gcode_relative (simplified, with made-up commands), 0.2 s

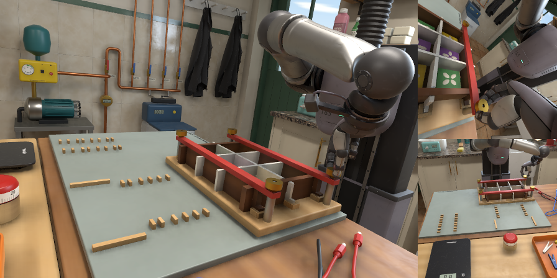R 318 151 102, 0 0 -100, -77 -64 0, 18, tips 11 25 104, 20 56 105, 5 55 105, -8 36 46. Base. Camera 796 428 261, -54 -80 -25, -84 53 12

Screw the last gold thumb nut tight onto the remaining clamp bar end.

G91 G1 X-0.2 Y-0.6 Z-0.1 A0.0 B-0.1 C-24.1 S3.0
M100 (thumb) 0.0 -1.1 0.1
M100 (index) -0.4 -0.9 -0.8
M100 (middle) 0.0 -1.4 -0.4
